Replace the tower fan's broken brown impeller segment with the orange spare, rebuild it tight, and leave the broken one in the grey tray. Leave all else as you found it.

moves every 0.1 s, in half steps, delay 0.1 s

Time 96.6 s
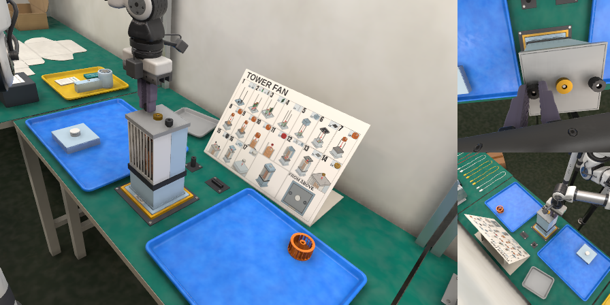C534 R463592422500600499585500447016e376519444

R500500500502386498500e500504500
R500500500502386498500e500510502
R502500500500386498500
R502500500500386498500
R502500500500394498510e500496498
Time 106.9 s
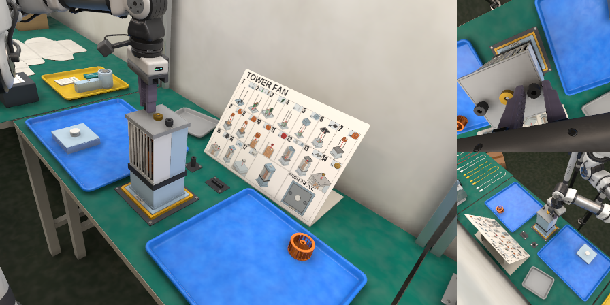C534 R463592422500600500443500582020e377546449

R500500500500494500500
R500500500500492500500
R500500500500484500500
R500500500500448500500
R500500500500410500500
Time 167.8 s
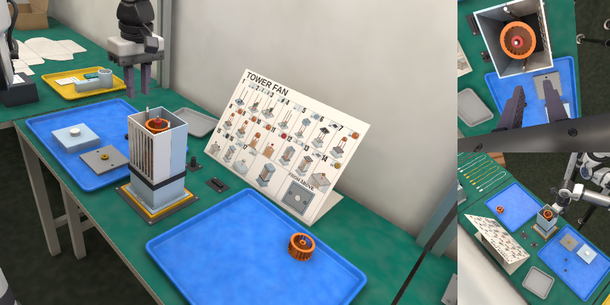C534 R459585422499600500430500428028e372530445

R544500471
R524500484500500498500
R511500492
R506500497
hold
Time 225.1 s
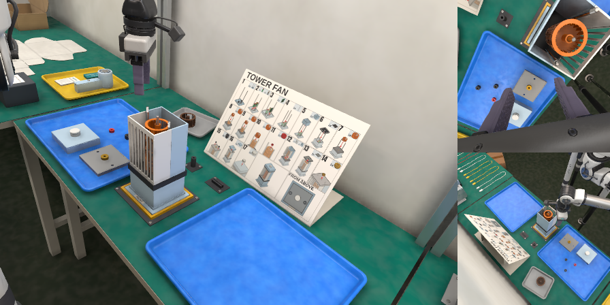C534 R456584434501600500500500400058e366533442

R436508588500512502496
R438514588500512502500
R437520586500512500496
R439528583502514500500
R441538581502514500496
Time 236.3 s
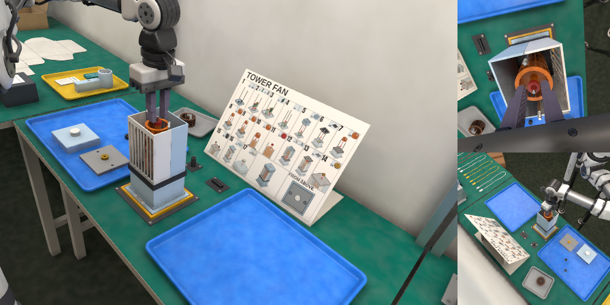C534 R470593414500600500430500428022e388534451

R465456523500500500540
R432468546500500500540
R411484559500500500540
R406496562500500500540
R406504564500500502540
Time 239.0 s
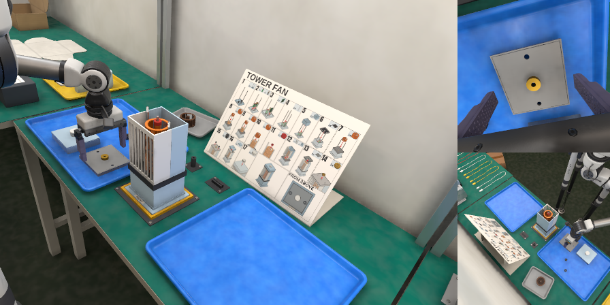C534 R426644444500600500430500428110e340571419

R500536502
R502528500
R502516500
R500508500
hold
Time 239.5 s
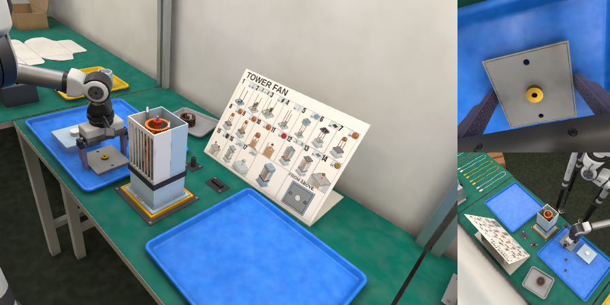C534 R426651444500600500430500428110e341574419

hold
R500500500500500500460
R500500500500500500460
R500500500500500500460
hold
R500500500500500500460
R500500500500500500490
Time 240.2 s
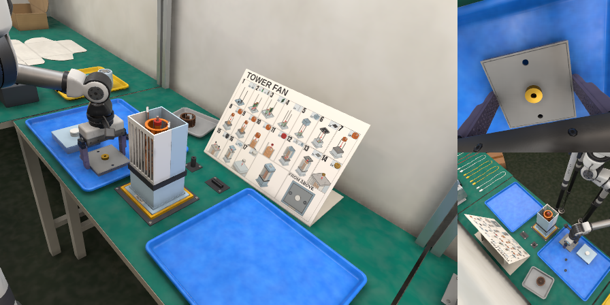C534 R426651444500600500430500428102e341574419

R500500500500500500490
R500500500500500500490
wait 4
R500470500e496492499
R500438500e492480499
R500408498
R502394498
R503388495
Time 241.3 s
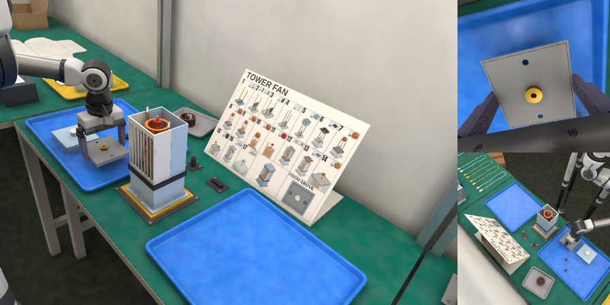C534 R426640444500600500430501428102e340570419

R507388495e500452512
R511388492e502454514
R515388490e509450519
R520390485e516444524
R530394482e523446531
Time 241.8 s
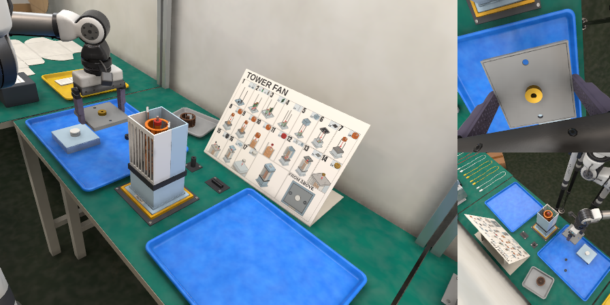C534 R428611442500600501430501428102e340556422

R541400474
R553412464
R570436454
R583460446
R593482440
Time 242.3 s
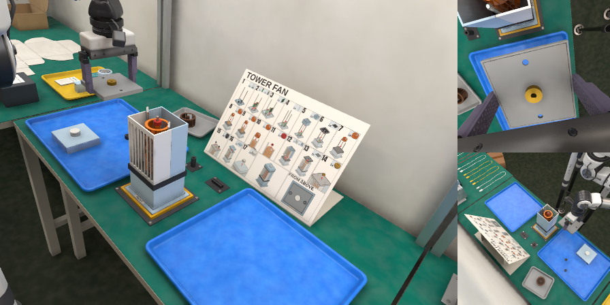C534 R440586434500600501430500428102e351541433

R594494438
R590500439
R583500444
R565502456
R544500471
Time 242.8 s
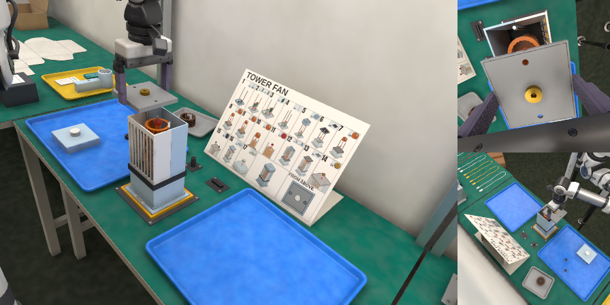C534 R464584419499600501430500428102e379532448

R524500484
R511500492
R504500497500500498500
hold
hold
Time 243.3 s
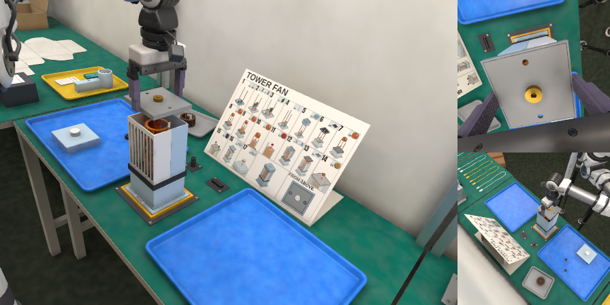C534 R470584414500600500430500428102e388530451

R500518500
R500536500
R500540500500502500500
R500532500
R500520500
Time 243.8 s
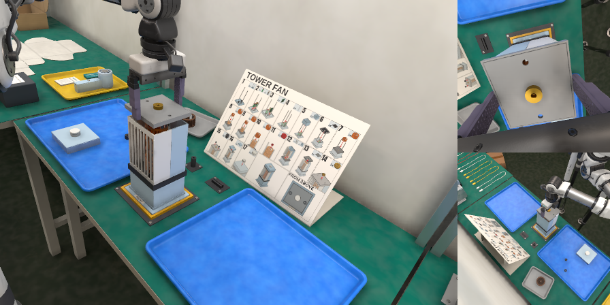C534 R470590414500600500430500429102e388533451

R500512500
hold
hold
hold
R500504500
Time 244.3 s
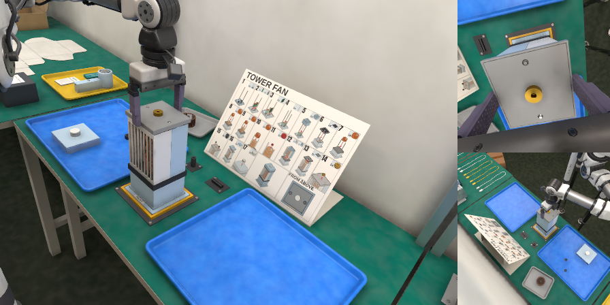C534 R470593414500600500430500429102e388534451

R500510500
R500514500
R500512500
R500508500
R500504500
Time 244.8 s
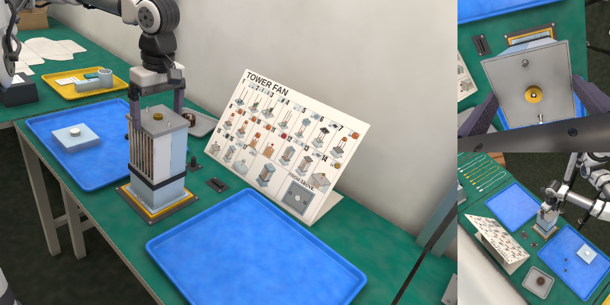C534 R470596414500600500430500429102e388535452

hold
R500504500
hold
hold
R500504500500500498510
R500502500
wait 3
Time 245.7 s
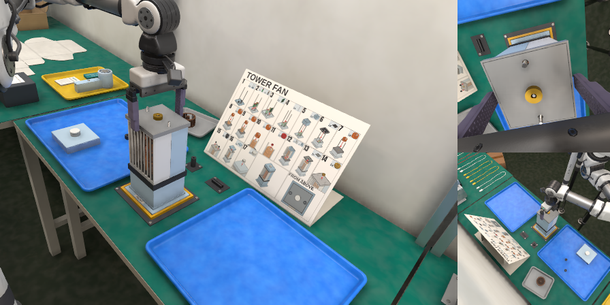C534 R470596414500600500430500429110e388535452

hold
hold
hold
R500486500
R500470500
R500454500
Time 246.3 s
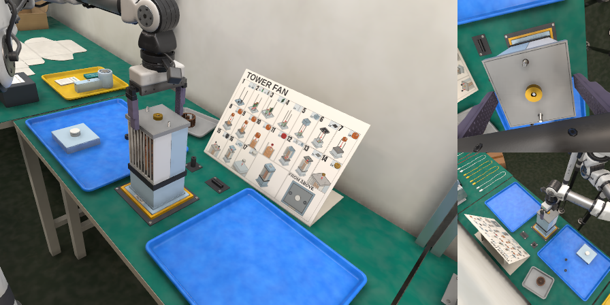C534 R470594414501600500430501429110e387535452

R497448507500498502460
R480456533500494502460
R463468564500486500460
R451482584498474500500
R446494590500462500500
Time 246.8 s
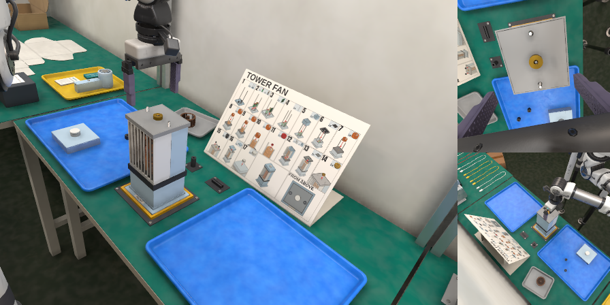C534 R465583423500600500435500424104e380531449

R446500592500452500460e429512468
R446502592500446500460
R446508592500446500460
R446514590502446500460
R448524588502446500460
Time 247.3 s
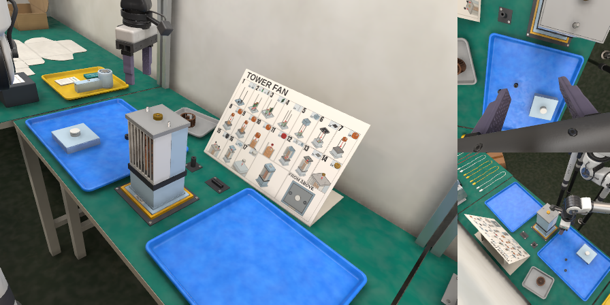C534 R451584447501600499475499403066e362534440

R452536586500446502469
R455552581500446502500
R460564572502446500500
R466578559502446500500
R471588549502446500500
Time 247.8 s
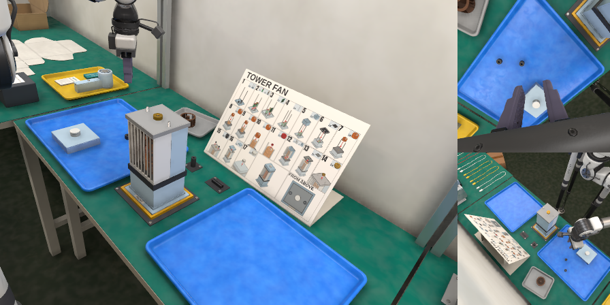C534 R439597468500600500524500403028e355538436

R477596538500446500500
R484600529500446500500e498556502
R490602518502450500500
R495602511502458500500
R497598507502472500500
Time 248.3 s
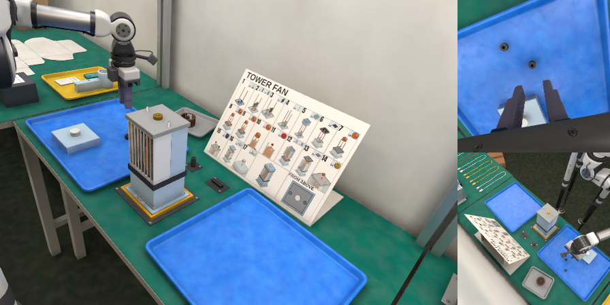C534 R434623476500600500566500425028e354551436

R500590502500484500500
R500566500
R502544500
R500524500502500500500
R500512500
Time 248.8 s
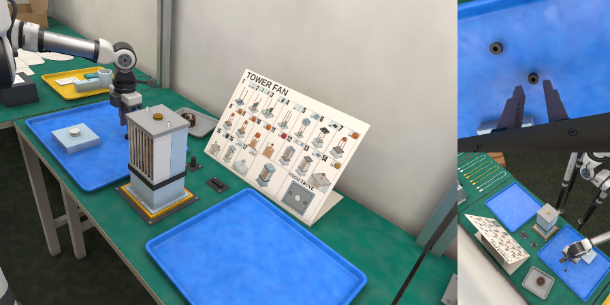C534 R434641476500600499574500432028e356561437

hold
hold
hold
R500520502
R500540502
R500542502
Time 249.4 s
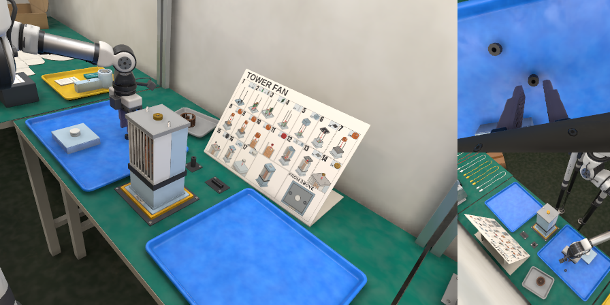C534 R434643477500600500574500432028e356562437

R500530500
R500518500
R500510500
hold
hold
